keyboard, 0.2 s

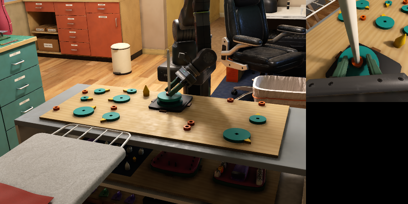R 45 586 1527, -77 61 -19, -24 0 97, 44. Base. Camera 662, -2 38 92, 100 5 0

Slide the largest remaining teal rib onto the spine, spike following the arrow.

> d2 r2
